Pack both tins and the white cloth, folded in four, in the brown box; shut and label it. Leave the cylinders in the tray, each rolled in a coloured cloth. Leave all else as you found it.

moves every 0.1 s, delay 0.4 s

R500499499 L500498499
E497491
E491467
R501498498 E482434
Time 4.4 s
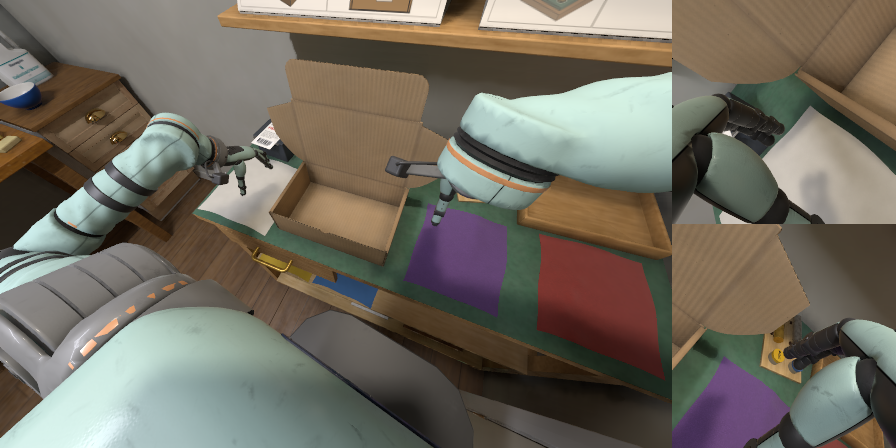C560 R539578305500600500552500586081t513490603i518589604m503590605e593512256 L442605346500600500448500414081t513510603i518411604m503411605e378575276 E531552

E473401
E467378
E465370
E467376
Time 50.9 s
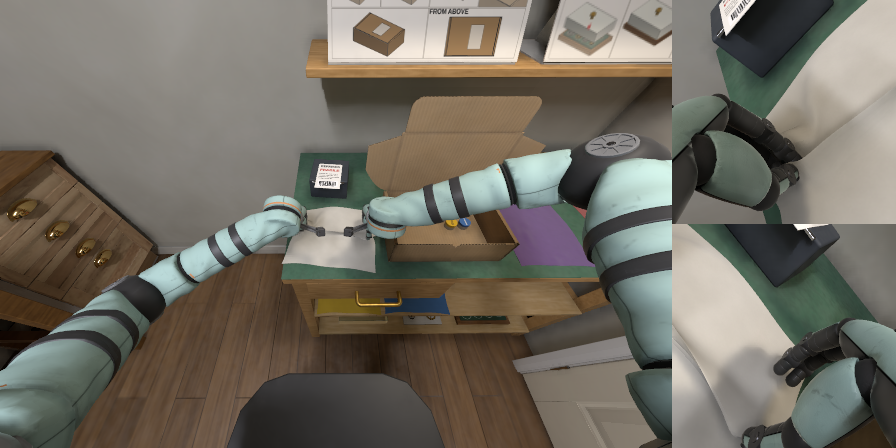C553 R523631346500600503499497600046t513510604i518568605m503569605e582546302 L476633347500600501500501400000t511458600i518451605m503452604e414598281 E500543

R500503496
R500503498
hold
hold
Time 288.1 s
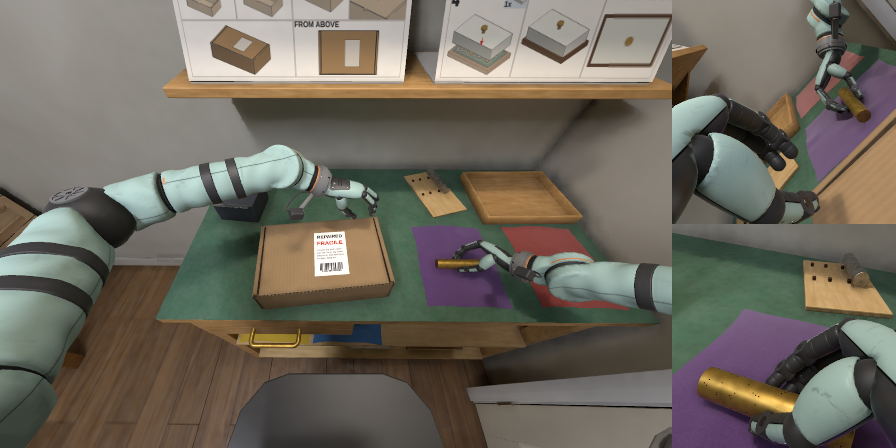C553 R580631319436577502502500600019t513520604i518552605m504551606e631545252 L515601335539592502408539496028t512481604i518440605m503440605e414564299 E500543

hold
Rt501526491i499483493m500490495
Rt501522493i499485494m500491496
R499499499t500512497i499492497m500496498
Rt501500500i501500500m501500500
Rt501500500i500501500m501501500
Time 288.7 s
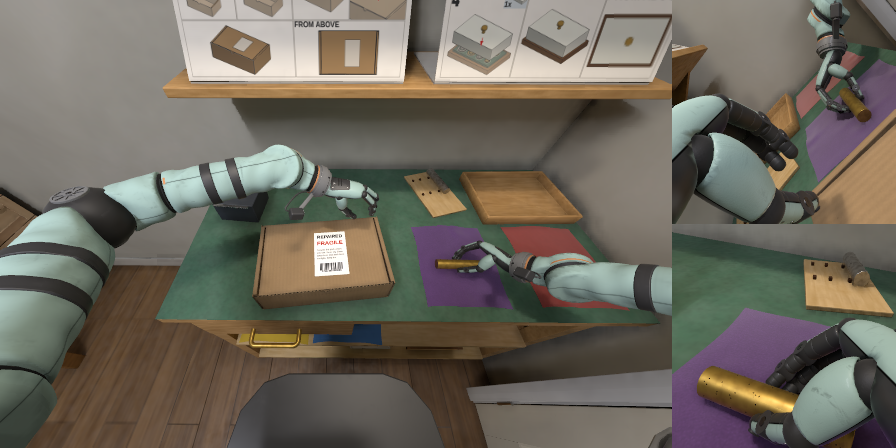C553 R580632319436577502502500600019t513520604i518552605m504551606e631545252 L515601335539592502408539496028t512481604i518440605m503440605e414564299 E500543

R498498498t501499500i500502500m501502500
R498498497i500501500m500501500
Rt500499500i500501500m500501500
Rt500497499i500503500m500503499
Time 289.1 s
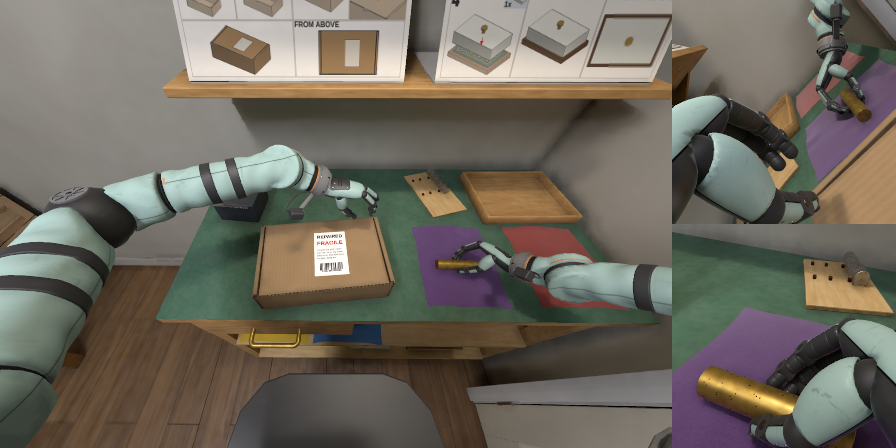C553 R580632319436577502502500600022t512518605i518553605m504552606e631545252 L515601335539592502408539496028t512481604i518440605m503440605e414564299 E500543

hold
Rt500498500i500504500m500507499
R499498498t500502500i500503500m500505500
Rt500501500i500505500m500506500
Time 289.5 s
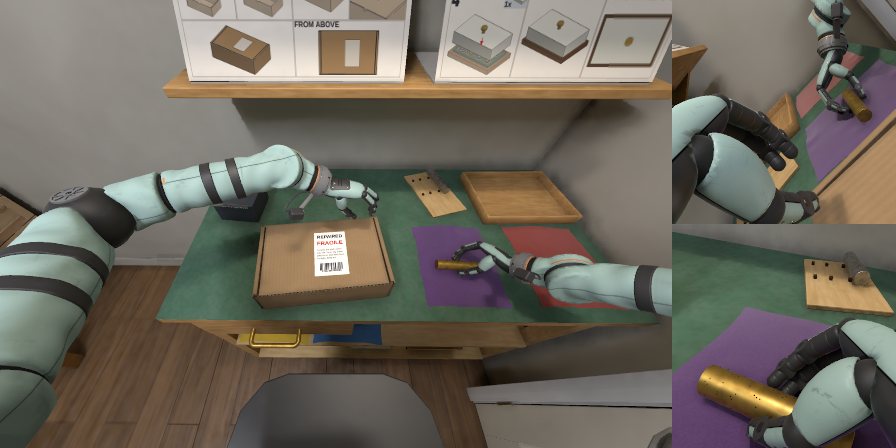C553 R580632319436577502502500600025t512516605i518555605m504554606e632545252 L515601335539592502408539496028t512481604i518440605m503440605e414564299 E500543

R499499498
Rt500498500i500505500m500504500
Ri500504500
hold
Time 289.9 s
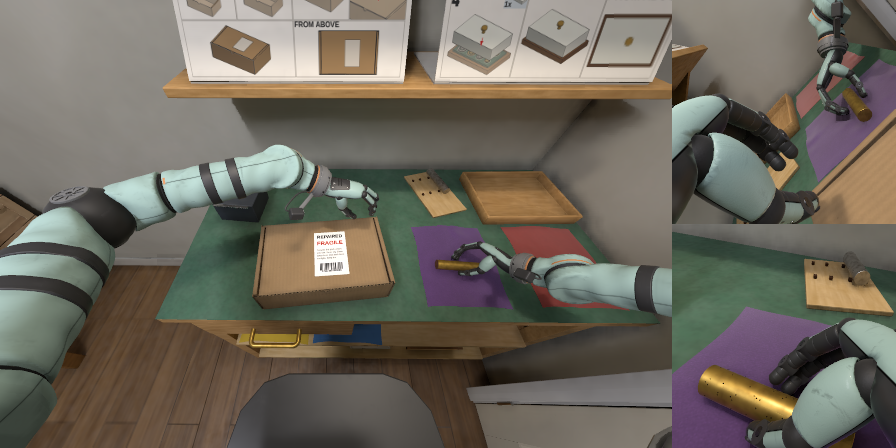C553 R580632319436577502502500600031t512516604i518559605m504561605e632545251 L515601335539592502408539496028t512481604i518440605m503440605e414564299 E500543

hold
hold
hold
R499492498
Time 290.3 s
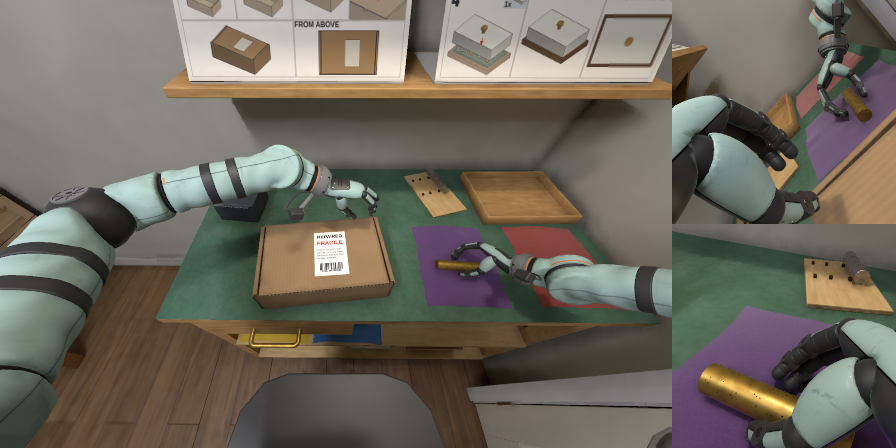C553 R580632319436577502502500600038t512514604i518565605m504564605e632545251 L515601335539592502408539496028t512481604i518440605m503440605e414564299 E500543

R499486498
R498485499500500497500
R497487499500500495500
R498491499500500494500e504506488 Le501501500
R496494499500499494500e506517483 Le501502500
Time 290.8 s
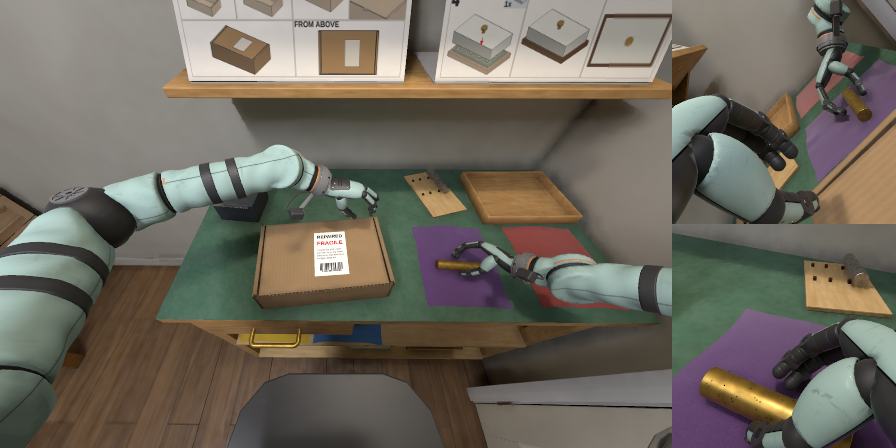C553 R580629318436577502502500600038t512514604i518565605m504564605e632543250 L515601335539592502408539496028t512481604i518440605m503440605e414564299 E500543

R498495498500499493500i500499500e506520483
R499494498500500491500
R498493499500501490500
R497493500501501490500
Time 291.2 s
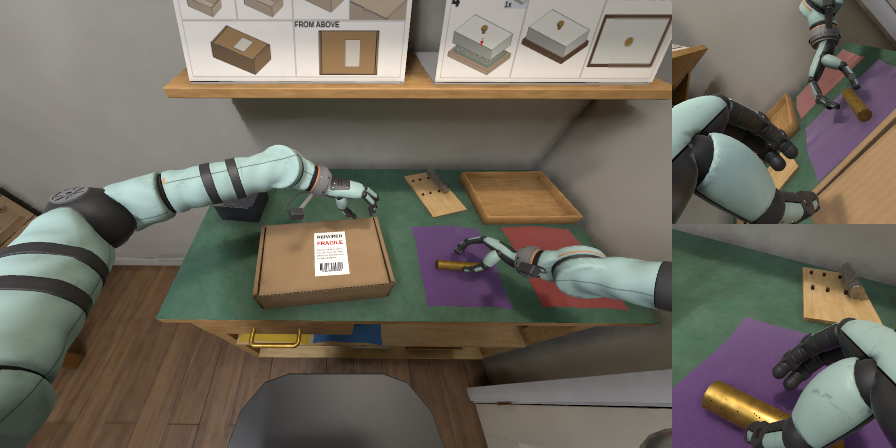C553 R580626318443582501502500600038t512514604i518565605m504564605e633545245 L515601335539592502408539496028t512481604i518440605m503440605e414564299 E500543

R497494499500500490500t500502500
R498495498500500490500t501506500i500497500m500498500
R498495498500500490500t500501500i500499500m499500500
R498496498500500490500m500499500
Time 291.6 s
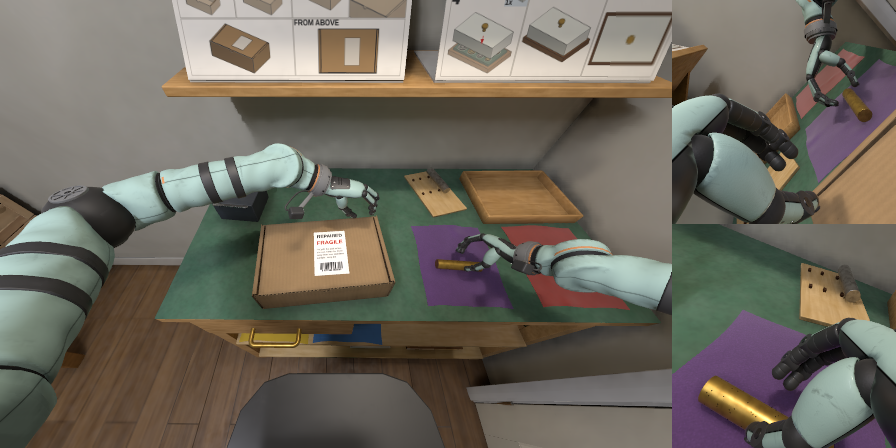C553 R580624318455589501502500600038t512514604i518564605m504564605e634548241 L515600335539592502408539496028t512481604i518440605m503440605e414563299 E500543

R498496497500500491500
R498497497500500491500
R498497497500500490500t500500501m500499500
R497497496500500490500t500501500
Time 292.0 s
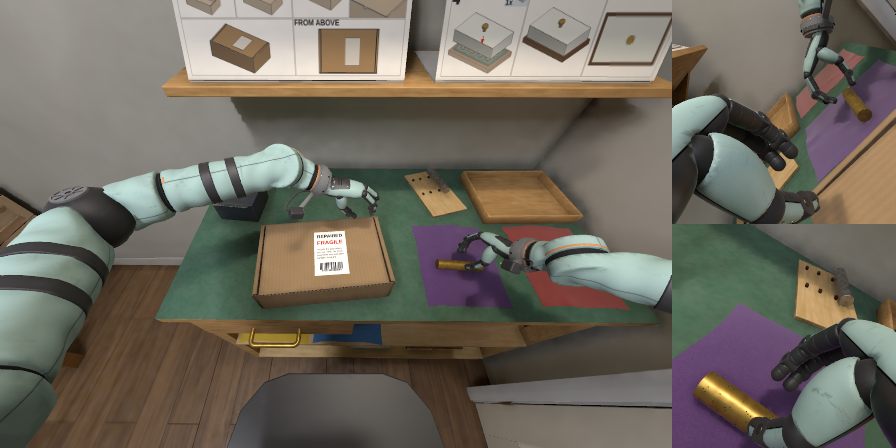C553 R580622318469595501503500600034t513516604i518562605m503564605e634548241 L515600335539592502408539496028t512481604i518440605m503440605e414563299 E500543

R498498496500500490500
R498498496500500490500t500501500
R498498495499500491500t500501500
R497499491500500492500t500505500i500497500m500498500
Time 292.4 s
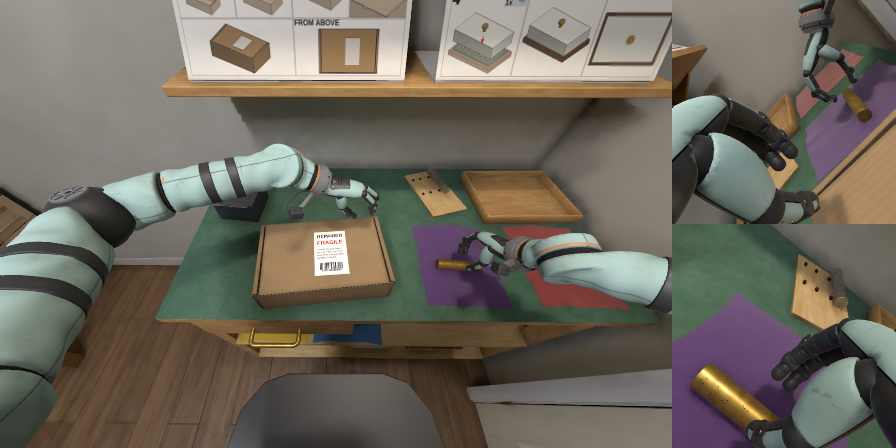C553 R580622317483599501503500600035t512515605i518563605m504563605e634550243 L515600335539592502408539496028t512481604i518440605m503440605e414563299 E500543

R497500486500500494500t500501500i500500501m499500500
R498501481500500497500t500505499i500497500m500498500
R499503478501499499500t500499500i500499500
R499506477
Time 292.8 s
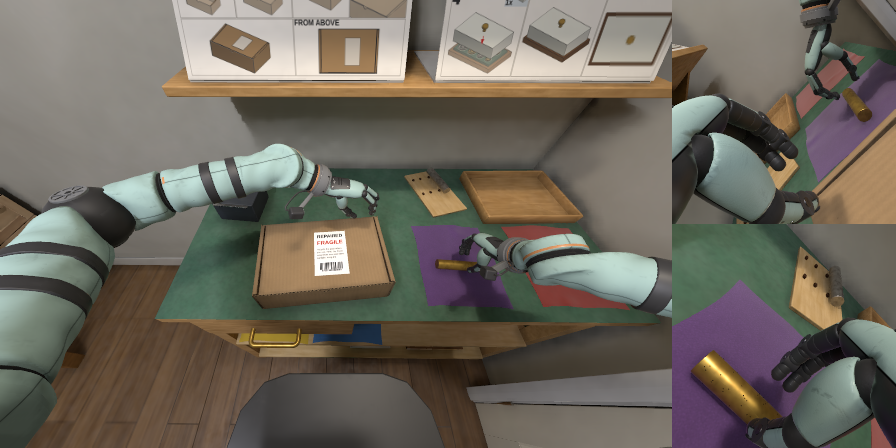C553 R579622314497600501503500600033t513517604i518562605m504562605e634552245 L515600334539592502408539496028t512481604i518440605m503440605e414563299 E500543

R498509479
R499512482
R499512486
R499510490
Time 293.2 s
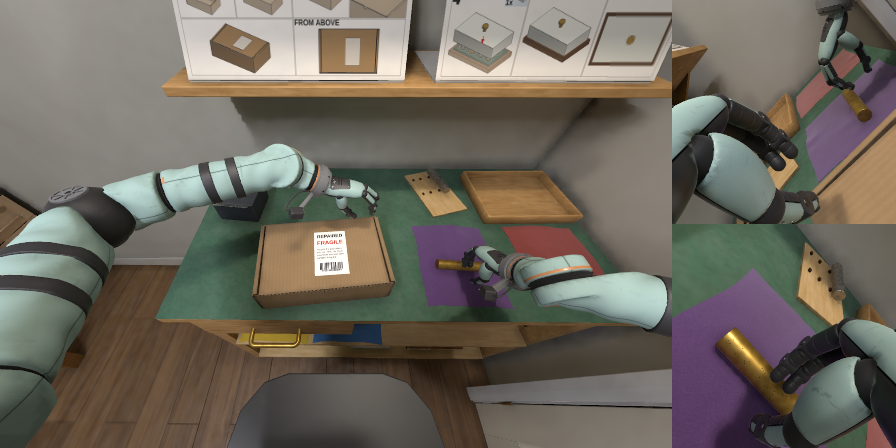C553 R579624306500600502502498600029t513519604i517560605m503561605e634550241 L515600335539592502408539496028t512481604i518440605m503440605e414563299 E500543

R499507494
R499502497
hold
hold
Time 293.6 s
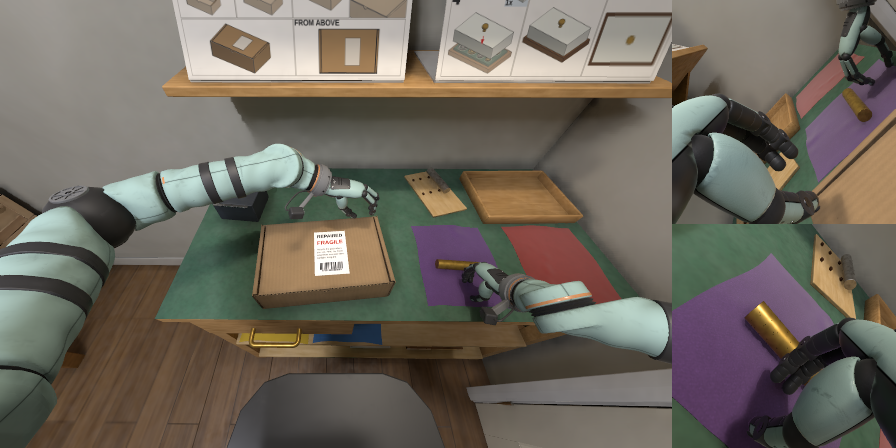C553 R579630300500600501502499600030t513518604i517560605m504560605e635553239 L515600335539592502408539496028t512481604i518440605m503440605e414563299 E500543

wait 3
R500499499
hold
R500498499
hold
hold
R499500501501501500500
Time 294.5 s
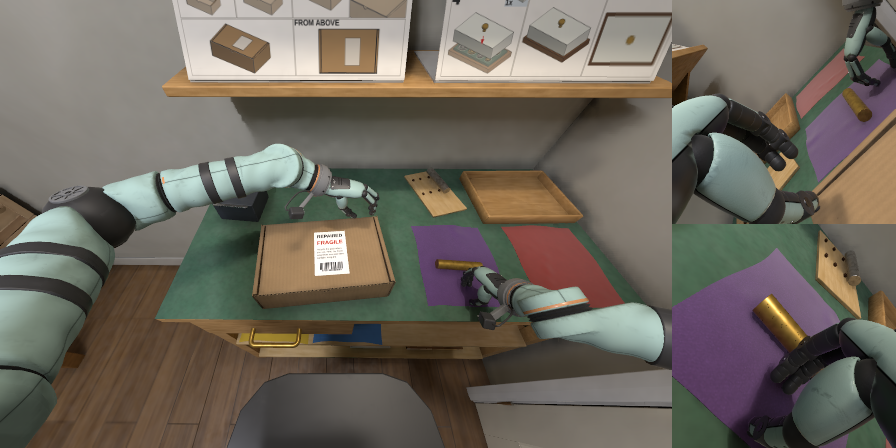C553 R579631299500600501502499600030t513518604i517560605m504560605e635553239 L515600335539592502408539496028t512481604i518440605m503440605e414563299 E500543

R499502502
R499503502501501499500
R499502501501501499500
R499500500
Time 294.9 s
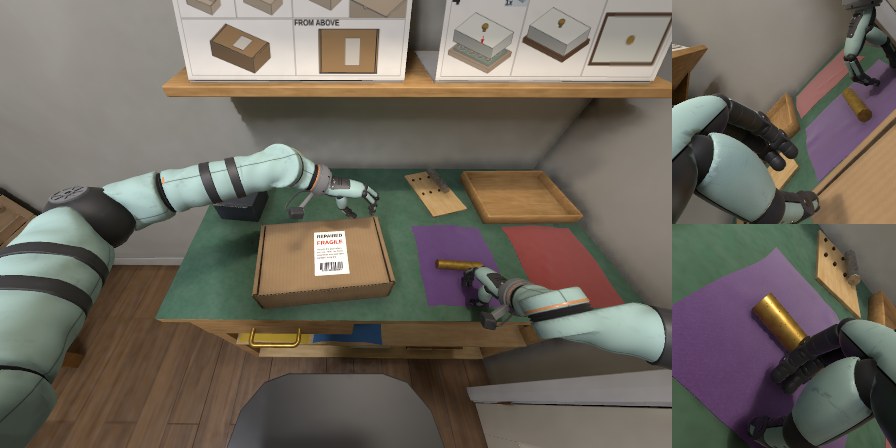C553 R579631299500600501502499600030t513518604i517560605m504560605e635554239 L515600335539592502408539496028t512481604i518440605m503440605e414563299 E500543

hold
hold
hold
R500500499
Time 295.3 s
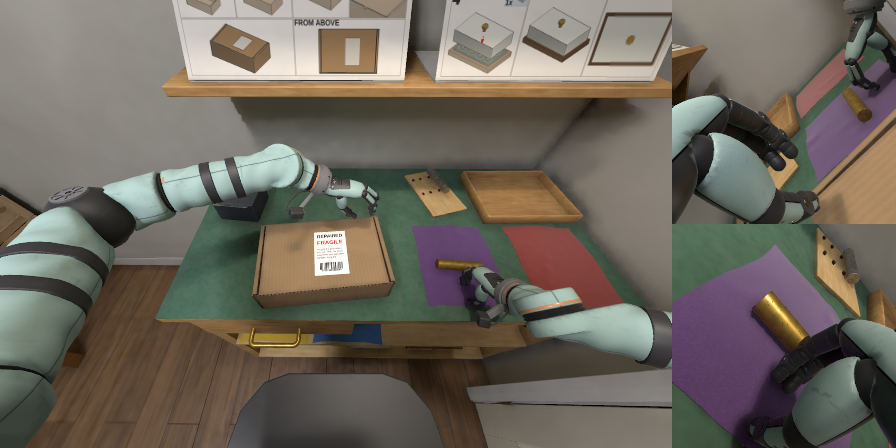C553 R579632301500600503504497600030t513518604i517560605m504560605e635556239 L515600335539592502408539496028t512481604i518440605m503440605e414563299 E500543

hold
R499499499
hold
R499500499
R499500500t500502500i500499500
Rt501507499i500495499m500498500
